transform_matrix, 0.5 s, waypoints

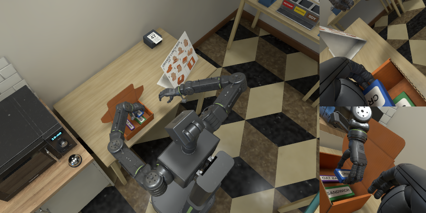R 433 -263 981, 20 32 -92, 81 48 34, 40, tips 12 13 105, 18 66 105, 3 66 105, -10 66 102, -23 67 92. L 526 -114 895, -5 0 -100, 7 100 0, 46, tips 13 -9 105, 17 -68 105, 3 -68 105, -11 -68 102, -23 -74 92. Base. Camera -134 371 2437, 34 -35 -87, -74 -67 -2
right matrix: -0.558 0.806 0.199 0.433 0.813 0.483 0.324 -0.263 0.165 0.343 -0.925 0.981; gripper: 0.040; thumb: 0.012 0.013 0.105; index: 0.018 0.066 0.105; middle: 0.003 0.066 0.105; ring: -0.010 0.066 0.102; little: -0.023 0.067 0.092
left matrix: -0.996 0.072 -0.054 0.526 0.072 0.997 0.002 -0.114 0.055 -0.002 -0.999 0.895; gripper: 0.046; thumb: 0.013 -0.009 0.105; index: 0.017 -0.068 0.105; middle: 0.003 -0.068 0.105; ring: -0.011 -0.068 0.102; little: -0.023 -0.074 0.092
base: 0.000 0.000 0.000

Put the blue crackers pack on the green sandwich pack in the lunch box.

right matrix: -0.559 0.804 0.203 0.433 0.813 0.484 0.325 -0.263 0.163 0.346 -0.924 0.981; gripper: 0.041; thumb: 0.013 0.013 0.105; ring: -0.010 0.067 0.102; little: -0.023 0.068 0.092
left matrix: -0.997 0.063 -0.053 0.529 0.063 0.998 0.007 -0.113 0.053 0.004 -0.999 0.858; gripper: 0.032; thumb: 0.013 -0.022 0.104; index: 0.017 -0.061 0.105; middle: 0.003 -0.065 0.104; ring: -0.009 -0.065 0.102; little: -0.023 -0.075 0.091
base: 0.000 0.000 -0.001
